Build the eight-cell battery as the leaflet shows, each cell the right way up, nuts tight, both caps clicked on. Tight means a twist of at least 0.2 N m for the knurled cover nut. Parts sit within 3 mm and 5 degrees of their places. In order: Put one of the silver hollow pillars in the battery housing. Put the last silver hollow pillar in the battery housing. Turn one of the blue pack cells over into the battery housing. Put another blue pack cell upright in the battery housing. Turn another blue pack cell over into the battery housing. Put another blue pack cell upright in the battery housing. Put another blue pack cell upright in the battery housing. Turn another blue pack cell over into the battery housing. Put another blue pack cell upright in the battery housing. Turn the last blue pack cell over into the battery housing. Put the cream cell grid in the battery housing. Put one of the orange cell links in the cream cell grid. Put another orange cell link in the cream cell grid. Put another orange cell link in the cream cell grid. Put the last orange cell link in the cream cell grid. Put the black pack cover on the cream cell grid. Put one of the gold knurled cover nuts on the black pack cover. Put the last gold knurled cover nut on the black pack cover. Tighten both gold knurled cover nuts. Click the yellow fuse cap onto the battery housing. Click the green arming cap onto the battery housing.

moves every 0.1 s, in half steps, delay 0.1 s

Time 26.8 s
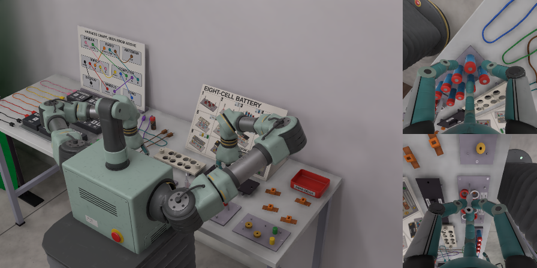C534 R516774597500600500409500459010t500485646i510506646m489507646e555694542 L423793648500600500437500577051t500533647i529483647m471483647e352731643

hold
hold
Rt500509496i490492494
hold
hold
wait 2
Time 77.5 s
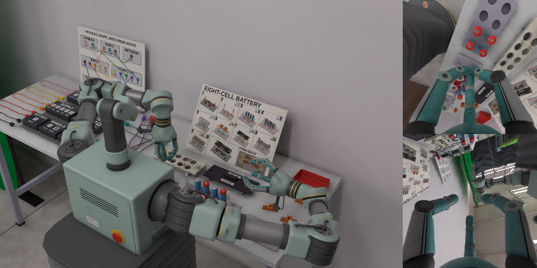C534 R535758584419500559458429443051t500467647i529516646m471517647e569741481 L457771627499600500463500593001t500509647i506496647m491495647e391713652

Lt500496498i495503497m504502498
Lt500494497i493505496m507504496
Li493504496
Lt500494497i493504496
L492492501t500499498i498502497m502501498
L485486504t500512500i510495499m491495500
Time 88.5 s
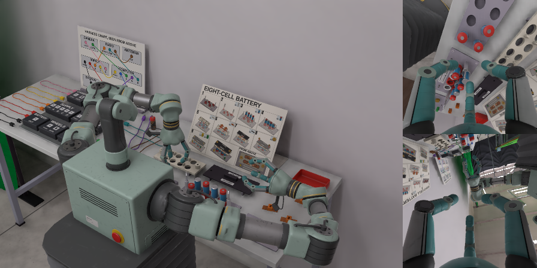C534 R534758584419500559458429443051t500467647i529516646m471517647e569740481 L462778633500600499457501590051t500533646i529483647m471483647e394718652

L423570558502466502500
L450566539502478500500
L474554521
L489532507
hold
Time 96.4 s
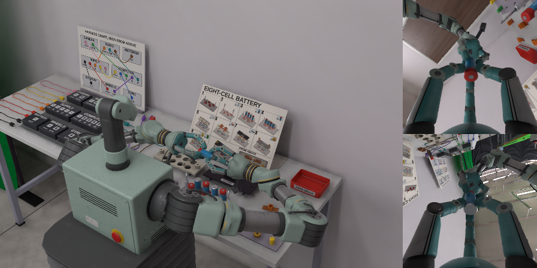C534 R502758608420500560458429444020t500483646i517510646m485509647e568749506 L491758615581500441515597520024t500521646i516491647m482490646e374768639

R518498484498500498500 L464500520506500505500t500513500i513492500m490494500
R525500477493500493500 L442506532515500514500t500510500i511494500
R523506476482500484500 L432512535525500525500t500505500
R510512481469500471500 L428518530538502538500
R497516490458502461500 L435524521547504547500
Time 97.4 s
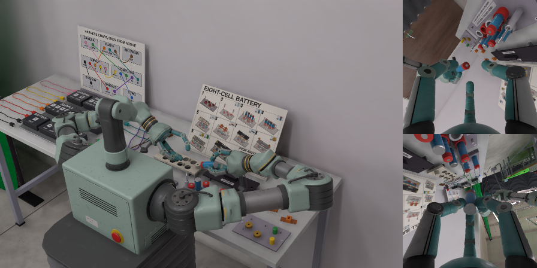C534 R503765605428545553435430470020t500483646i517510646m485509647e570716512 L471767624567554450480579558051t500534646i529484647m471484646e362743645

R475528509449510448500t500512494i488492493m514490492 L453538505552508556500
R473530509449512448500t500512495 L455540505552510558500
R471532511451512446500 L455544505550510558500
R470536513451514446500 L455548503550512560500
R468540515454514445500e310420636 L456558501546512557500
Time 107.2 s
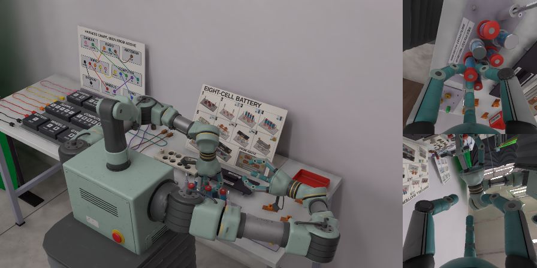C534 R534758584419499559459429442050t500467647i529516647m471517647e570739482 L497793604499600500468499595020t500519646i514492646m484491646e438727640

L498516498
L496516500
L496516500
L496516500
L496514500
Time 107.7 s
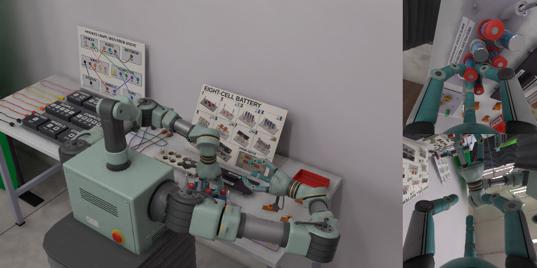C534 R534758584419499559459429442050t500467647i529516647m471517647e570739482 L497797604498600500468499595020t500519646i514492646m484491646e438729640

L498508500
hold
L498500500
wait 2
Lt500492497i490507495m509505496
L498498500t500500501i499500500m501500500
Lt500502500i501499500m499499500
L498496500t500503500i502499500m498499500
L498486500t500503499i503499499m497498499
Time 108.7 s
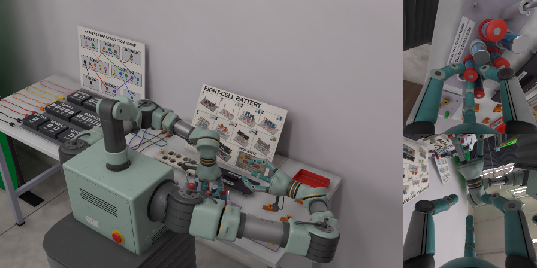C534 R534758584419499559459429442050t500467647i529516647m471517647e570739482 L497799604499600500468499595024t500521647i516491647m483490646e438731640

L496472500t500508500i509495500m493496500
L487448507t500511500i513493500m489494501
L474432517t500509500i511494500
L450428539500498500500i506496500
L427434559500494500500
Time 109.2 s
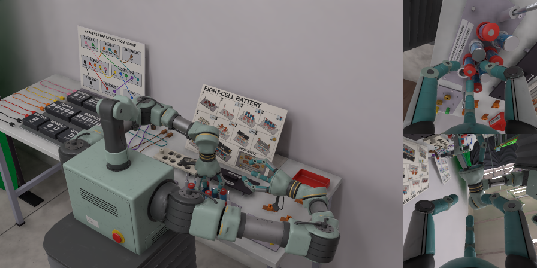C534 R534758584419499559459429442050t500467647i529516647m471517647e570739482 L496792605499600500468499595046t500532647i527485647m474485646e437726641

L408446573
L401460580498494500500
L396472583498494500500
L396484583498492500500
L396500583500492500500
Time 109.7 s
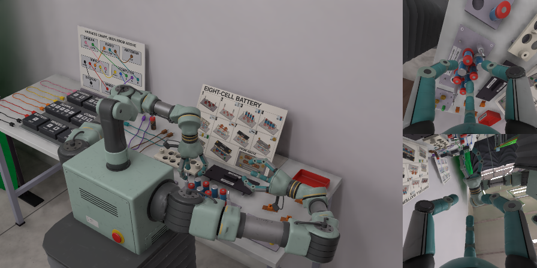C534 R534758584419499559459429442050t500467647i529516647m471517647e570739482 L480782619499600500464500593050t500533646i529483647m472484647e416719649

L399518580500494500500
L412540571500496500500
L430556557
L454558537e456526499
L474546519
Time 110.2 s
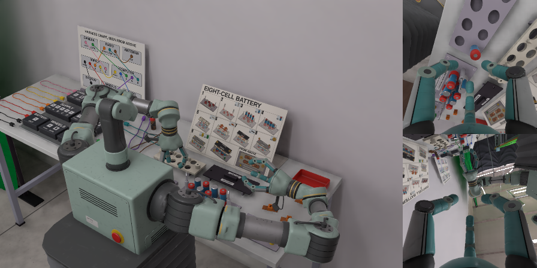C534 R534758584419499559459429442050t500467647i529516647m471517647e570739482 L460788636500600499460501592050t500533646i529483647m472484647e391722652

L489528507
hold
hold
hold
hold
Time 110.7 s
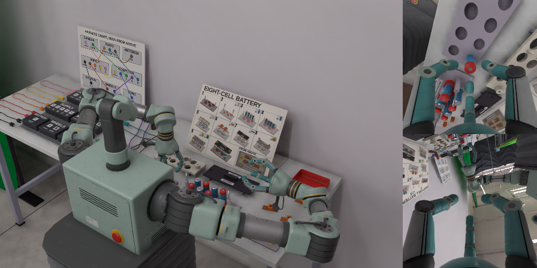C534 R534758584419499559459429442050t500467647i529516647m471517647e570739482 L458793638499600499460500592050t500533646i529483647m472484647e390724652

R487496505 L496510500t500496500i496503500m505503500
R476496514 L498522498500498498500
R452496531 L498532498t500496500i496503500
R433498547e505506547 L498532500t500496500i496502500m505503500
R413498561e504512557 L496522500t500496500i496502500m505503500
R402498568e502514571 L496512500t500496500i496502500m505503500
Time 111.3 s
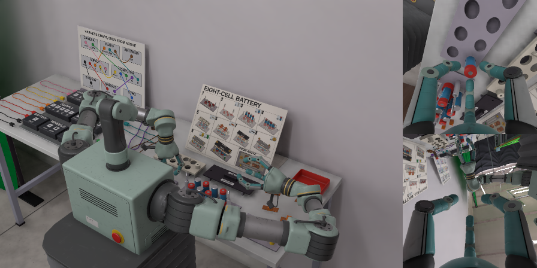C534 R529758588419499558459429442050t500467647i529516647m471517647e570740485 L458798638500600500460500591040t500529646i524486647m477487647e390727652

R402496568e500518574 Lt500496500i496502500m505503500
R409496563e498518572 Lt500496500i496502500m505503500
R428496549e496518560 Lt500496500i496502500m505503500
R448498533 Lt500496500i496503500m505503500
R470498517 Lt500496500i496503500m505503499
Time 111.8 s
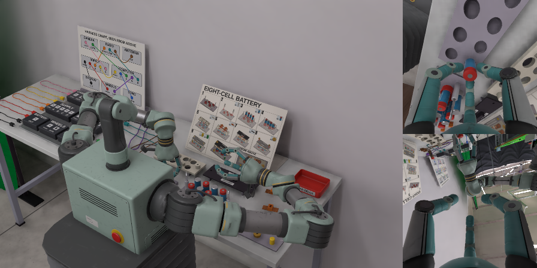C534 R510758601419499558459429442050t500467647i529516647m471517647e570743499 L458800638500600500460500591026t500522646i519489647m484491647e390728652

R485498506 Lt500500501i499501499m502501499
Lt500494498i492504496m509505495
L498496498t500488494i484509491m516509490
L498486500t500483491i479511488m521512487
L500468498m519511488
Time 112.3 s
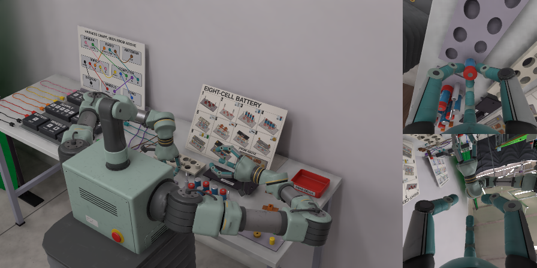C534 R507758603419499559459429442050t500467647i529516647m471517647e570744501 L458800638500600500460500591020t500520646i517491646m487492646e390727652

L502440496495500491500t500486493
L507416493488500483500m519512488
L515404488475500467500
L522404482467500452500
L528416479460500443500
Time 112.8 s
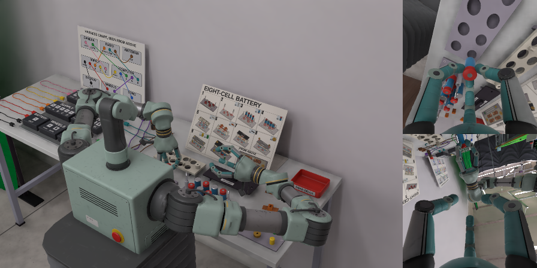C534 R507758603419499559459429442050t500467647i529516647m471517647e570744501 L459788637508599494460509591020t500519646i516490646m487492646e385724652

L530428479456500439500
L533440477455500437500
L535446476455500437500
L535452474455498437500
L537456474455498437500
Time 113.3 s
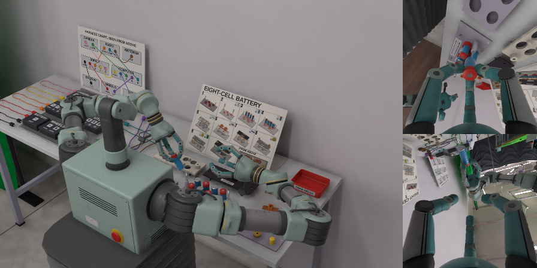C534 R507758604419499559459429442050t500467647i529516647m471517647e570744501 L467774631546582466473550582020t500519646i516491646m487492646e369732649

L539460472455498437500
L543462470455500437500
L548466467455500437500
L554466462455500437500
L563468457458498441500
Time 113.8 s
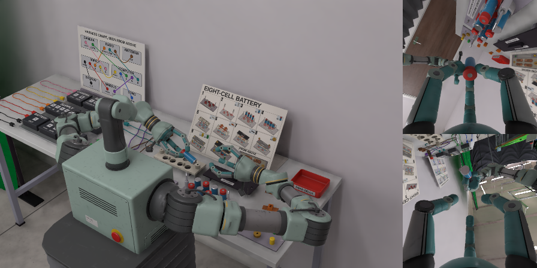C534 R507758604419499559459429442050t500467647i529516647m471517647e570744501 L476764625574540445502579561020t500519646i516491646m487492646e364748644

L568470451461498448500
L561476456474498463500
L546484465
L527490477
hold
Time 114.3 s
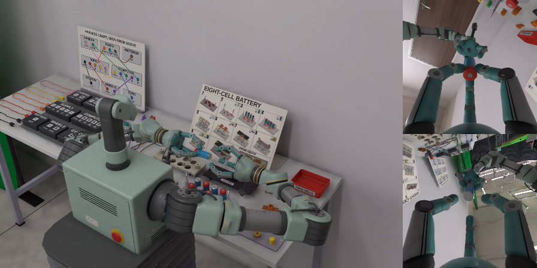C534 R507758604419499559459429442050t500467647i529516647m471517647e570744501 L490758616581501441529586541020t500519646i516491646m487493646e373767639

L503496494
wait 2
Lt500485493i481512489m518511489
hold
R500498498 L500498496
hold
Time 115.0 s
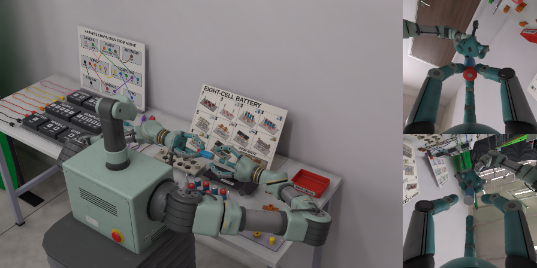C534 R507758604419499559459429442050t500467647i529516647m471517647e570744501 L491758615581500441529587541020t500519646i516491646m487492646e374768639

R502498498
hold
hold
hold
R492498501498500498500t500505500i496498500m504497500
R485498506498498498500i495497500m505497500
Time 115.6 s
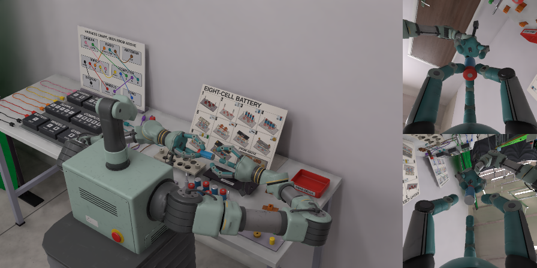C534 R507758604419499559459429442050t500467647i529516647m471517647e570744501 L491758615581500441529587541020t500519646i516491646m487492646e374768639

R474498515496496496500t500505500i495497500
R467498523496494496500t500505500i495497500m505497500
R470498521496494496500t500505500i495497500m505497500
R474498517t500505500i495497500m505497500
R485498508498498498500t500505500i495497500m505497500
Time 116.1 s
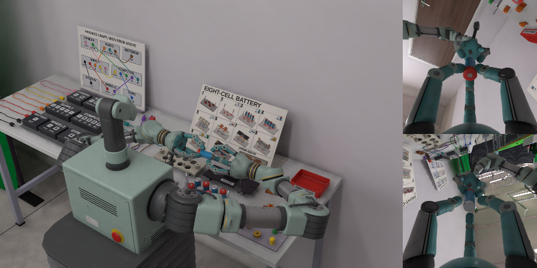C534 R502758607417503556459429443033t500475647i521512647m478513647e569743507 L491758615581500441529587541020t500519646i516491646m487492646e374768639

Rt500505500i495497500m505497500
Rt500505500i495497500m505497500
Rt500505500i495497500m505497500
Rt500501499i498499499m502499499
Rt500507497i490495495m509495495
Rt500513493i483490489m516490490
Rt500517491i478488486m521488487
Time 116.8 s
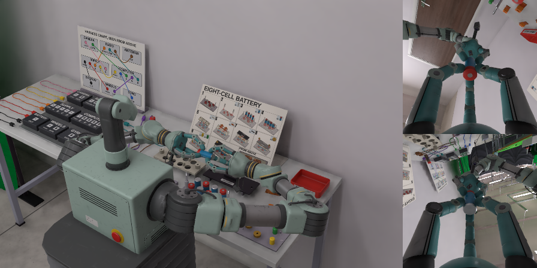C534 R501758608417504555459429443020t500481646i516509647m485509646e569742509 L491758615581500441529587541020t500519646i516491646m487492646e374768639

Ri479488487
Rt500516492i480488488
Lt500492496i490506495m509506495
L496496500t500499500i499500500m501500500
Lt500501500i501499500m499499500
Lt500502500i502499500m498499500
R502498496 L492498503t500503499i503498499m497498499
R509498491 L483498510t500508500i507496500m490494500
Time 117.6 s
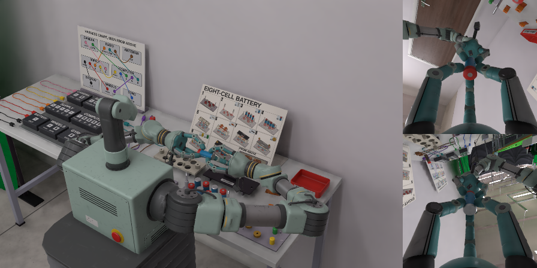C534 R501758608417504555459429443020t500482646i515509646m485509646e569742509 L491758615581500441529587541024t500522646i518490647m485491647e374768639

R520498484496500498500 L467500523504500502500t500517500i514492500m483490500
R531496475489500493500 L454504539513500505500t500523501i519489501m478487501
R531498473474502483500 L446512553529502511500t500526500i523487500m476486500
R525502475459502473500 L449522561547504515500t500527500i524486500m475486500
R514506479447506466500 L457528564558508520500t500528500i525485500m475486500
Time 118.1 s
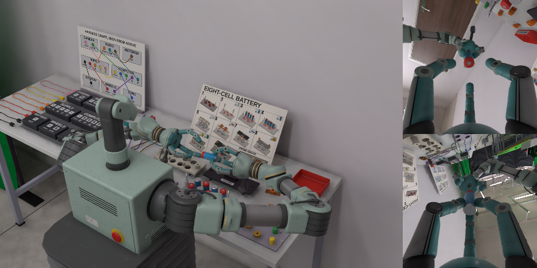C534 R506759605417510555456427447020t500482646i516509646m485509646e571738505 L485759621581506441527585546071t500546647i537479647m464479647e368764639

R508510483440508463500 L465532565564510525500t500528500i525486500m475486500
R503512486438512459500 L469534563565514527500t500516500i519489499m481489499
R501516490438516459500 L471536559565516529500t500507500m488493499
R499516490438520457500e445320577 L474538558565520529500t500504499
R497518492440522455500e428326589 L476538556563522529500i502499500
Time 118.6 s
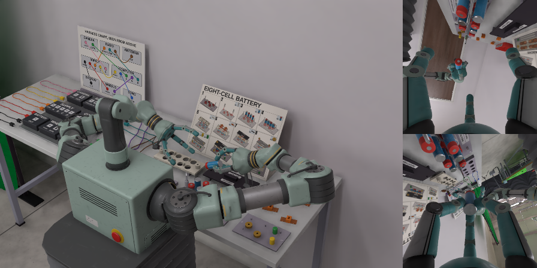C534 R507763602428550547436426480020t500482646i516509646m485509646e570709510 L477767634572543446520562576142t500579647i569460647m431460647e367749645

R495520491443524454500e413342595 L480540556563526531500t500502499
R495524493445526452500e405370600 L480540556561528533500
R492528495447528452500e396394605 L482542556559530534500
R490532495449530450500e389416611 L482544556557532534500
R488540497451532448500e383438616 L484546557554534536500
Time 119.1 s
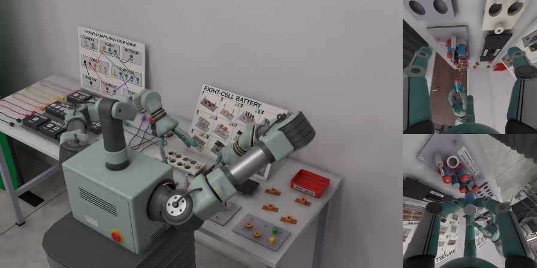C534 R507770600459587527414453522020t500482646i516509646m485509646e549674533 L472778648548580463528526593142t500582646i571459647m429459647e377736650

R486550497453532447500e382464622 L482548556552536538500
R486566497459530451500e396498622 L482554556548536541500
R486584497468526458500e425536613 L484558559546538543500
R490588497479520470500e460560590 L483566561542538541500
R492574495e494566560 L485572561536534538500
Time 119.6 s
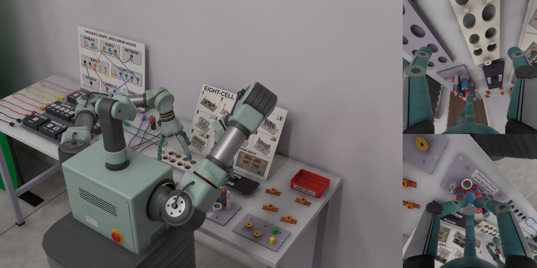C534 R506781599492600505412491547020t500482646i516509646m485509646e532671552 L468789659520596483545506589142t500582646i571459647m429459647e387729652

R496548496t500513494i483489490m516489490e509552531 L486570551527526529500
Rt500510495i486491492m513491492e510532515 L490556533
R498508496 L492538517507506509500
Rt500511495
Rm514492493
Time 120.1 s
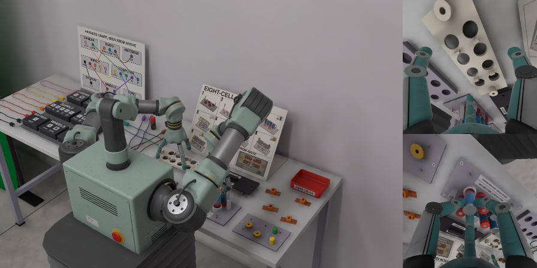C534 R505792599500600500414500552020t500481646i516509646m485508646e531679559 L465802669500600499559501581142t500582646i571459647m429459647e397729652

hold
hold
hold
hold
hold
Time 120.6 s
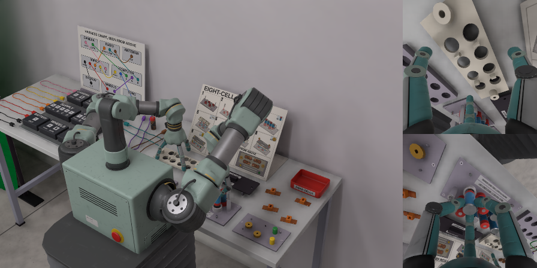C534 R505792599500600500414499552020t500481646i516509646m485509646e531680559 L464804670500600499559501581142t500582646i571459647m429459647e397730652

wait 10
Ri487491493
hold
R500496496 L502496496
hold
hold
hold
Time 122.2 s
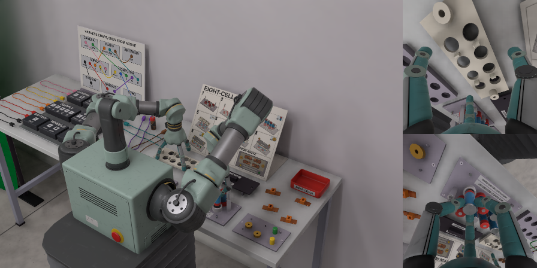C534 R505792599500600500414499551020t500481646i516508646m485509646e531679559 L465804670500600499559501581142t500582646i571459647m429459647e398730652

R500498496
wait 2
R500500496500500498500e506512503
R500504496e510516503
R500506498e514522503
R500506498e516522502
R500508498m513491493e516524502
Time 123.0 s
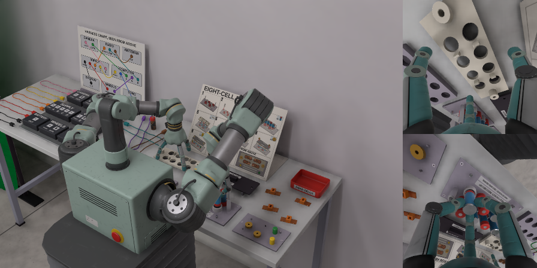C534 R505792599500600500414500551020t500481646i516508646m485509646e532681559 L465804670500600499559501581142t500582646i571459647m429459647e398730652

R500512496e516526504
R500514498e515532506
R500516498e518530504
R500518498e518532504
R500518496e516532504
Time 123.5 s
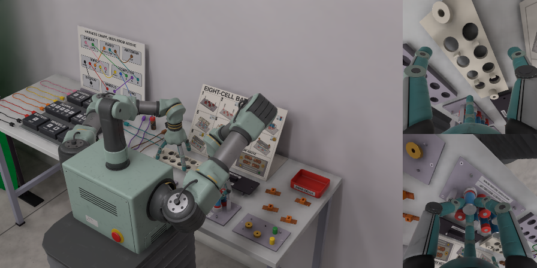C534 R505795599500600500414500551020t500481646i516508646m485508646e535685560 L465803670500600499559501581142t500582646i571459647m429459647e398730652

R500516496e516532504
R500514496e516530502
R500508496e512522501
hold
Rt500513495i485490492m514490492
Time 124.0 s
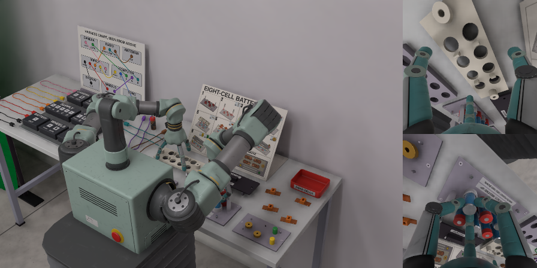C534 R505799599500600500414500552020t500481646i516508646m485509646e538690560 L465804670500600499559501581142t500582646i571459647m429459647e398730652

Rt500514494i484489491m516489491
Rt500516493i482488489m518488489
Rt500517492i481488488m519488488
Rt500509496i490494495m510494495 L500502496t500490501i492504500m507504500
R500500496t500499500i500500501m500500501e508512499 L500512496t500487501i489506500m511506500
R500498496t500498500i501501500m499501500e508514499 L500522496502500500500t500488500
Rt500497500i502501500m498501500e508514499 L500528498t500492499i491505499m509505499
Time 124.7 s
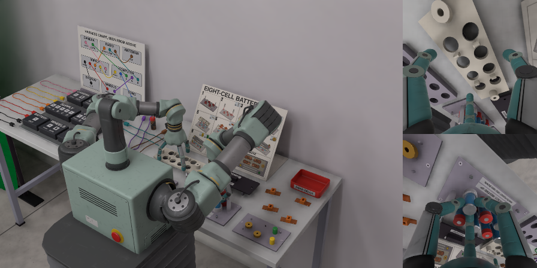C534 R505799599500600500414500551022t500480647i517509647m484509647e538691560 L465805670500600499559501581128t500572647i563464647m437464647e398730652

R500492496t500497500i503502499m497501499 L500524496t500495500i491505500m509505500
R500478496t500492500i508504500m492504500e513504489 Lt500496500i496502500m504502500
R500450496500496500500t500492500i509505500m491505500e523498476 Lt500495500i496503500m504503500
R502420496500490500500i506504500m493504500e524478464 L500498498t500502500i496503500m505503500
R515404494500474500500 Lt500491502i481511500m519511500
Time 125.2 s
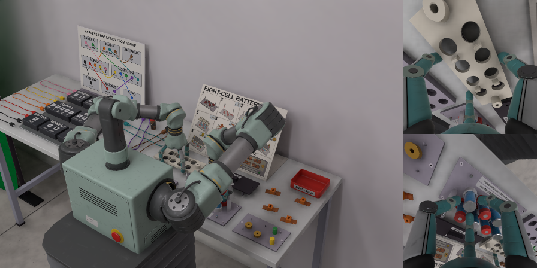C534 R505794599500600500414500551040t500472647i524513647m476513647e541691558 L465809670500600500559500581111t500564647i554468647m446468647e398733652

R536408488500450500500m499501500 Lt500479501i468519496m532519496
R560432482500430500500 Lt500474500i471518496m529518496
R583462477500416500500 Lt500480500i483516496m517516496
R602490473500412500500e555518436 Lt500480499i501512499m499512499
R614512470500410500500e566542433 Lt500484500i507510500m493510500
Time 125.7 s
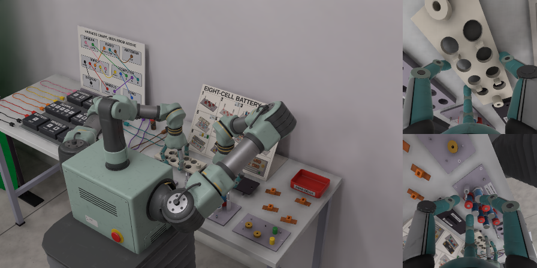C534 R515780596500600500401500513043t500470646i526515646m474515646e547684547 L465809670500600500559500581086t500566647i535473646m466474646e398733652

R622526469500410500500e572562427 Lt500487500i507508500m493508500
R626536467500408500500e568574431 Lt500489500i507505500m493506500
R630542466500410500500e560572432 Lt500491500i507504500m492504500
R633546464500410498500e551572435 Lt500492501i507503500m492503500
R633550464500410498500e542570442 L498490496t500493501i506503500m494503500
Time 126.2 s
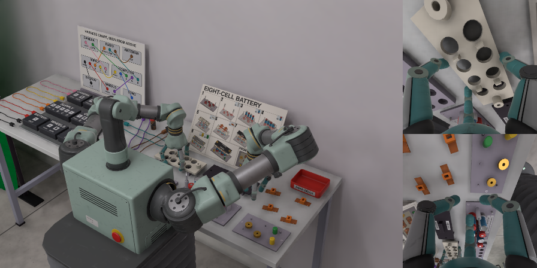C534 R541787590499600500413499452043t500470646i526515646m474515646e560695531 L465809670500600499559501581093t500566646i540472646m460472646e398733652

R631554464500410498500e536570448 L498480496i503502500m497503500
R622562467500416498500e528572461 L507462489t500494501m498502500
R608570469500424498500e521570474 L525444475t500495501i502502500
R581570477500442498500e513562491 L545432455m498502500
R550562483500464498500e506546501 L563432436
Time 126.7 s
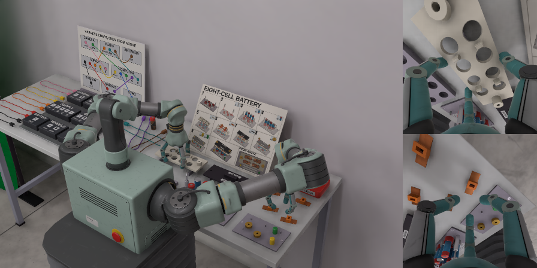C534 R566799584500600500454500411043t500470646i526515646m474515646e568708520 L467803668500600500559500581096t500566646i543471646m458472646e399730652

R523544492 L575434424i502502500m498502500
L580442414
L580448408i502502500m498502500
L581454406
R496498498500500500500 L581458402
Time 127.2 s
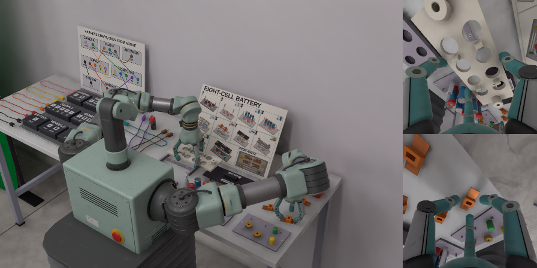C534 R571807583500600500464500407043t500470646i526515646m474515646e569714520 L483791652500600500559500581097t500566646i543471646m457471646e411724651

L579460400
L571466399
L561472400
L544482412
L523490432
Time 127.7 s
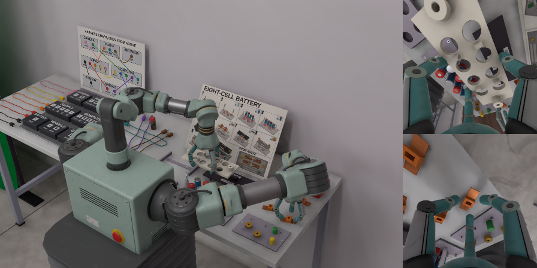C534 R571807583500600500464500407043t500470646i526515646m474515646e569714520 L498785632500600500559500581098t500566646i544471646m456471646e427720646

L507496456
hold
L497498492
hold
hold
hold
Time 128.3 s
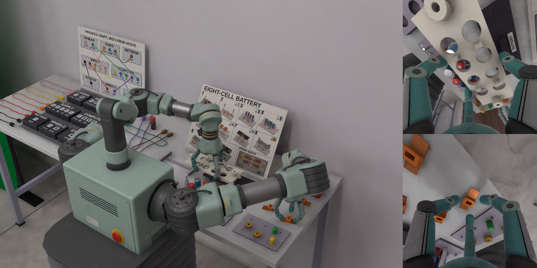C534 R571807583500600500464500407043t500470646i526515646m474515646e569714520 L500784624500600500559501581098t500566646i544471646m456471646e432720644

hold
hold
hold
hold
R494496501 L494498501
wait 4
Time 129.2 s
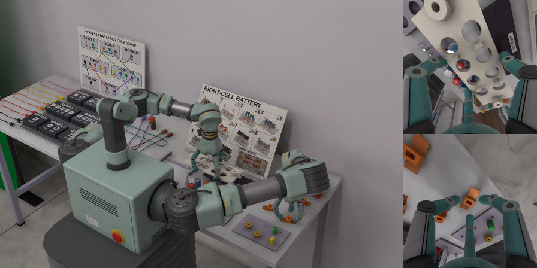C534 R570807583500600500464500407043t500470646i526515646m474515646e569714520 L500785625500600500559501581098t500566646i544471646m456471646e432721644

L493496489
L488496477
L481496456
L475498437
L472498425
L472498425
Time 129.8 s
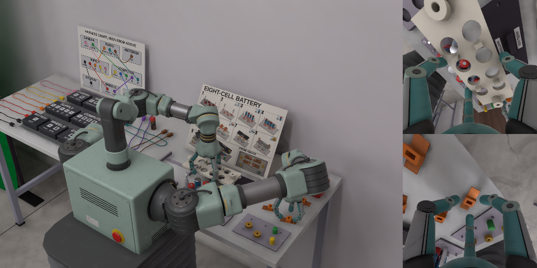C534 R570807583500600500464500407043t500470646i526515646m474515646e569714520 L497785617500600500559500581098t500566646i544471646m456471646e432721644

L478500441498500502500
L484504462
L490508481
L493512491
L496512496
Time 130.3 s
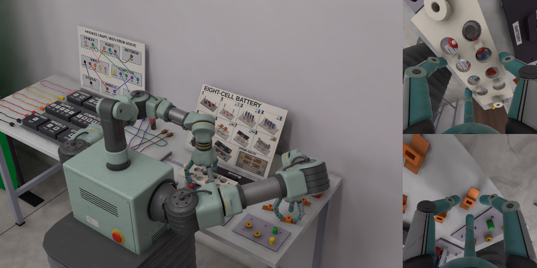C534 R570807583500600500464500407043t500470646i526515646m474515646e569714520 L494786608499600499559501581098t500566646i544471646m456471646e433723643

L498512498
hold
hold
L496498500
hold
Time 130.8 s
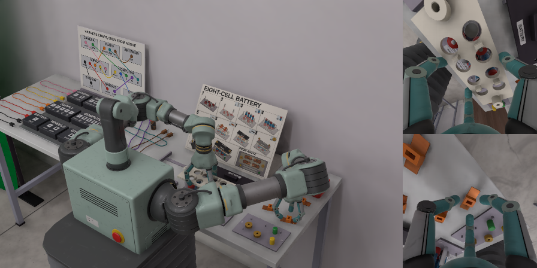C534 R570807583500600500464500407043t500470646i526515646m474515646e569714520 L494788608499600499559502581098t500566646i544471646m456471646e433724643

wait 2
L498508500
L498518500
L498530500
L496534500
L496532500
